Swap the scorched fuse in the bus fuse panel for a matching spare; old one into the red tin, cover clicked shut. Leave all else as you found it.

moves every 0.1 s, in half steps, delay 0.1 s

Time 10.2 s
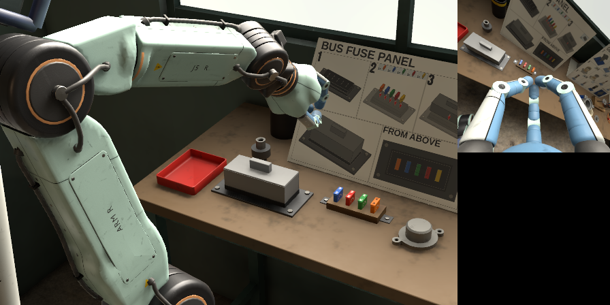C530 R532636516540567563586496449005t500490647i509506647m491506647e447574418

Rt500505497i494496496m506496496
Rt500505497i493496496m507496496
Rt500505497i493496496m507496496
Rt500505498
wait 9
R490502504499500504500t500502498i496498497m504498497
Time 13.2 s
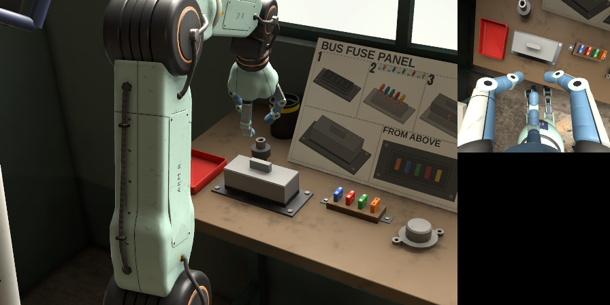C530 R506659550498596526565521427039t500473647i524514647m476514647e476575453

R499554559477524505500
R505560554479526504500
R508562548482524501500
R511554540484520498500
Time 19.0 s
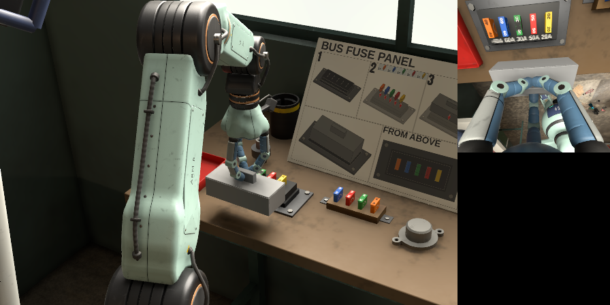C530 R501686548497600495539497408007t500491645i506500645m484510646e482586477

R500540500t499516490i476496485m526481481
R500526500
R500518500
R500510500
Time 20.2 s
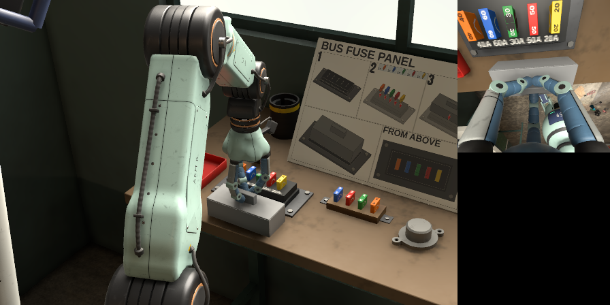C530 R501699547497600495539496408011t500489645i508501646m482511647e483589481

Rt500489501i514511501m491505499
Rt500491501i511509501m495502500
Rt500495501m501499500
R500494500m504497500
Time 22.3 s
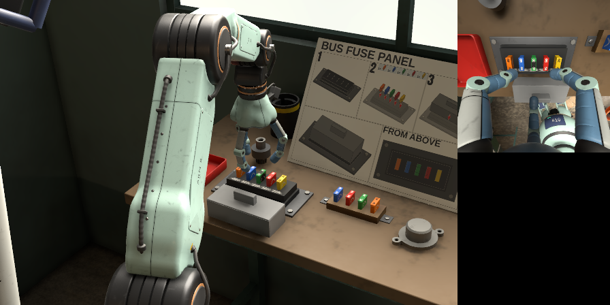C530 R506689565500600500546500411061t500462646i533519647m467519647e485595488

R518530527
R516534526
R511536517503500500500
R504534507
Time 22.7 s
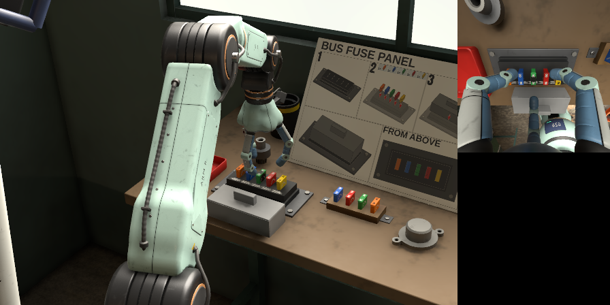C530 R510695570500600499546499411061t500462646i533519647m467519647e487601494

R500528503
R500520500t500505500i496498500m504497500
R500512500
Rt500505500i496498500m504497500
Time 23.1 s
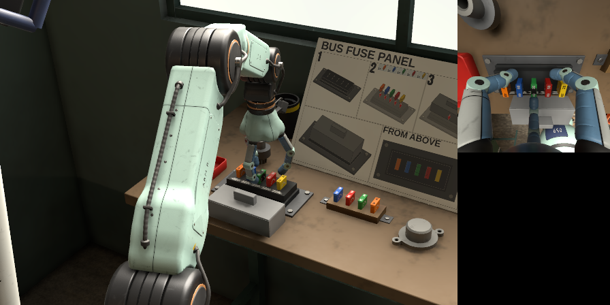C530 R510701571500600500546500411059t500463646i533519647m467519647e488603496

Rt500505500i496497500m504498500
Rt500504500i496497500m501499500
Rt500504500i496497500m500501500
Rt500504500i495498500m499500500
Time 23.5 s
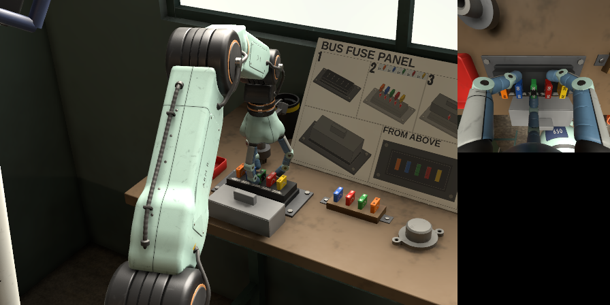C530 R510701571500600500546500411048t500470646i528516647m471517647e488603496

Rt500504500i495498500
Rt500504500i495498500
Rt500504500i496497500
Rt500504500i496497500
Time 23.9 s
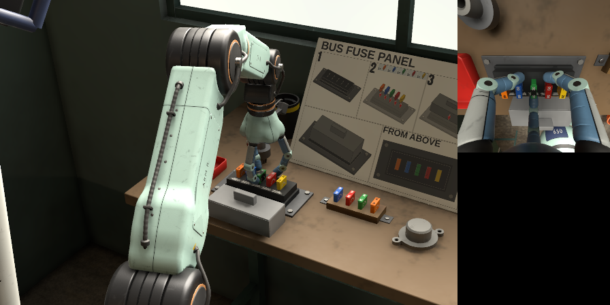C530 R510701571500600500546501411041t500474646i522513647m470517647e488603496

R499500499t500504500i496497500
R497500497t500504500i495498500
R497500494t500504500i495498500
Rt500504500i495497500
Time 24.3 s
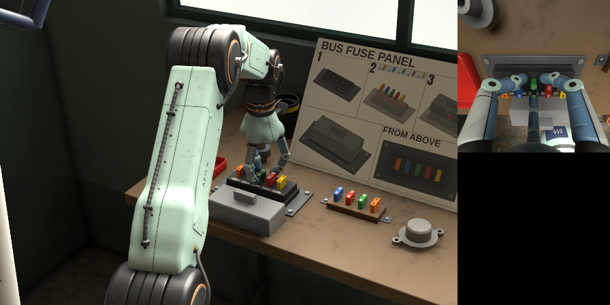C530 R510701571500600500546501411034t500479646i518510647m470517647e488603495

R497500497t500505500i495497500
Rt500506500i494497500
Rt500506500i494498500
R499502496t500507499i494498499
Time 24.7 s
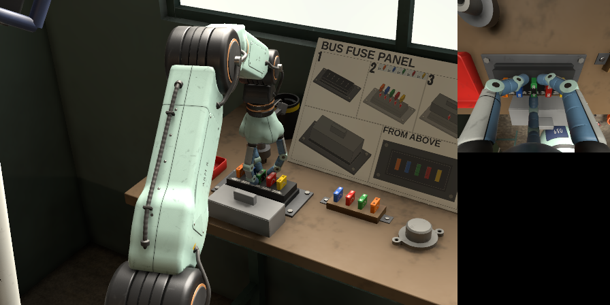C530 R510701571500600501546501411028t500483647i513506647m470517647e488602495

Rt500507499i498500499
Rt500502499i495499498m502499499
Rt500509495i485493492m512493496
Rt500516490i476488484m522488491
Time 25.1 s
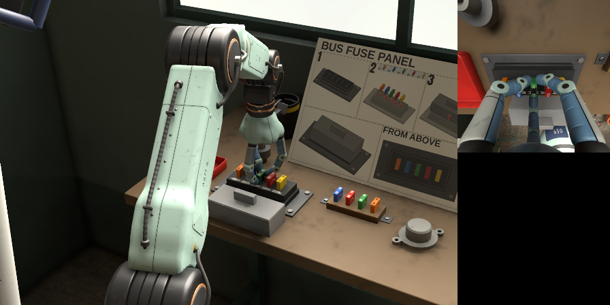C530 R510701571500600501546501411024t500488647i512505648m470517647e488602495

Rt500521487i471485478m525486488
Ri471485478
hold
Ri472485479m522488489
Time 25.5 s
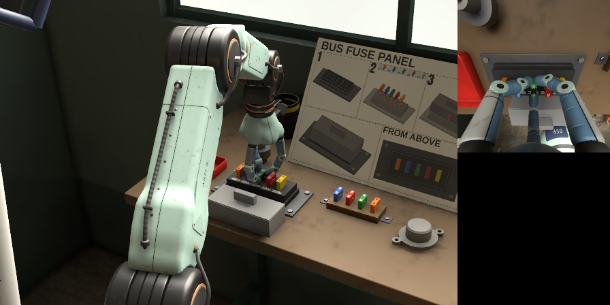C530 R510701570500600501546501411017t500489646i510505647m476514645e488602495

R499494499
R499484499
R499474499
R499462499
R497454500
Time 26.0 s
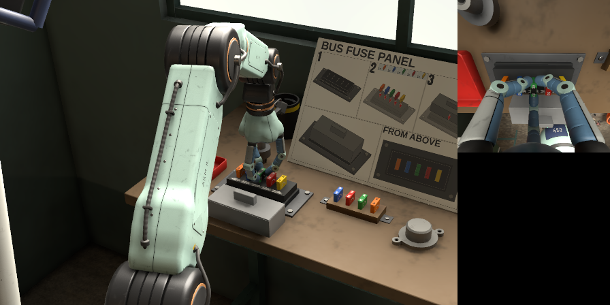C530 R510700570500600500546500411016t500489646i509506647m476514645e487602494

R497448503t500513493i483484486m512494495
R481454512507502499500i484483487m512495496
R454474525518506499500
R434494533527510502500
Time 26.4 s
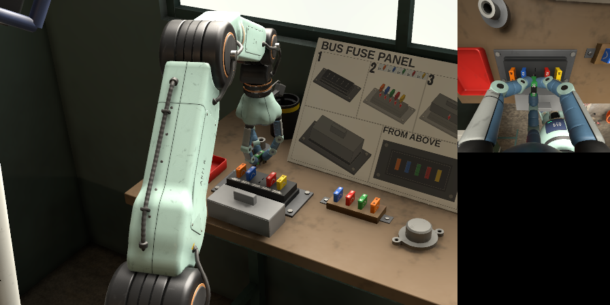C530 R508689572500600503546503411015t500489646i508507646m478512644e486598491

R426508538531510503500i484482486m512495495
R424514540532512505500t501514492i483481485m513494494
R424514540532512505500t501516491i481480483m516492493
R427512540531510506500t501519489i478479480m518491491
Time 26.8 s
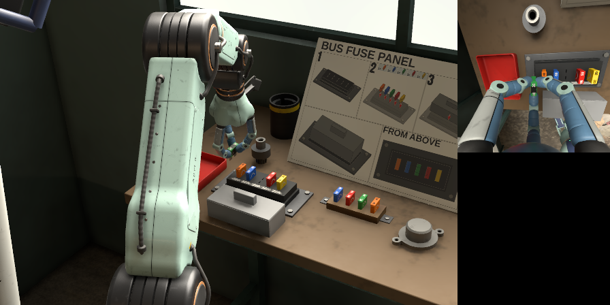C530 R492690580500597524538522410015t500489646i508506647m478513644e480593487

R429514538531510509500t501520488i477478479m519491491
R437514533527510510500t501520488m518491491
R447510526522508509500t501520488
R460508522518506507500
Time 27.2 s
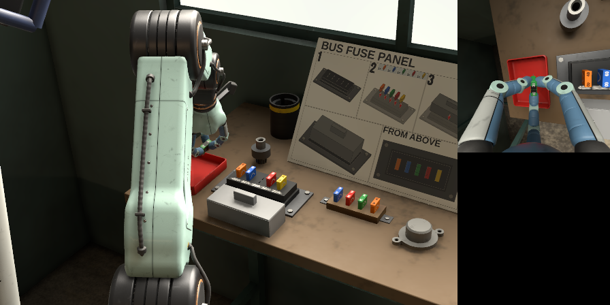C530 R477692589497590544529543415014t500489646i508506647m479512644e475592487

R471506516511504506500t501518490i480479481m514493494
R483504508506502503500t501515492i485481485m509496496
Rt501515492i484480485m508496497
R499500499501500501500t501515492
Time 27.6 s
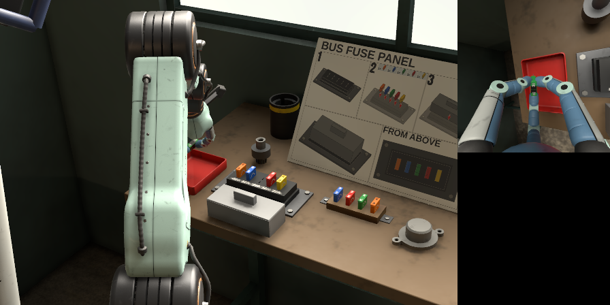C530 R471693593496585552524552418014t500489646i508505647m479513644e473593487

R500500500t501515491i484480485
hold
R500506500
R500514500
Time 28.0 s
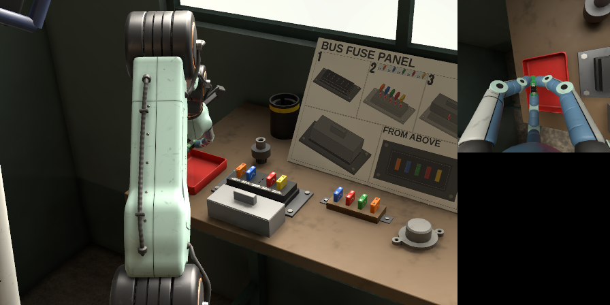C530 R470693593495585553524552418015t500488646i509505647m479513644e473593487

R501524501
R500532500
R500534500t501516491m507496497
R500530500
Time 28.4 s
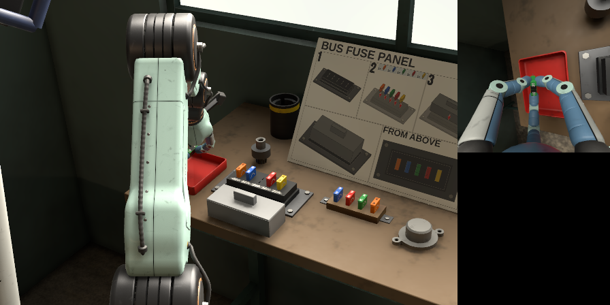C530 R471698593495585553524552418015t500488646i509505647m479513644e473595489

R500524500
R500520500
R499514499t501508496i491491494m504498499
R500506500t500499500i499500500m501500500
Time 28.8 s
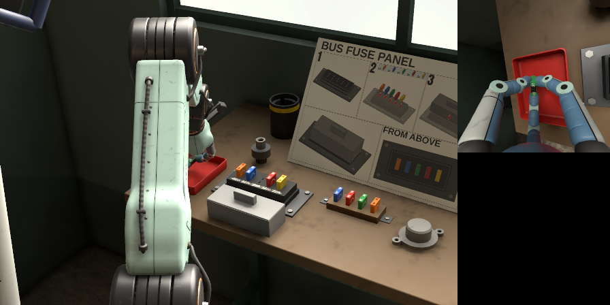C530 R471704593495585553524552418015t500488646i509505647m479513644e473597492

R500502500t500498500i502501500m498501500
Rt500496500i504501500m496502500
Rt500488500i513507499m491505501
Rt500487500i514508499
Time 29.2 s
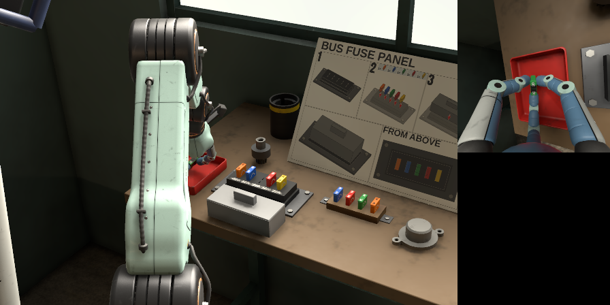C530 R471705593495585553524552418020t500485646i511507647m477514645e473597492

Rt500492500i510506499m496502501
Ri504502500m502499501
Rm505497501
Rm507496500
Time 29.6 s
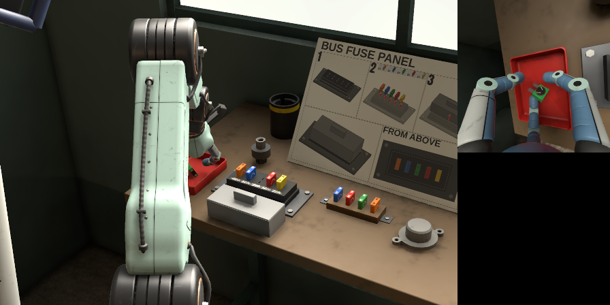C530 R471704593495585553524552418042t500474646i523513646m471517646e473597492

Rm505497500
hold
hold
hold
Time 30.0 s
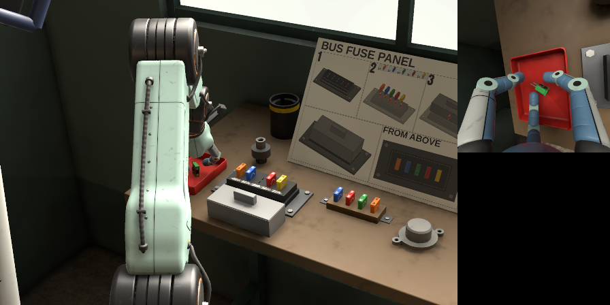C530 R471704593495585553524552418037t500474646i523513646m477514646e473597492

hold
hold
hold
hold
R501486499501502499500
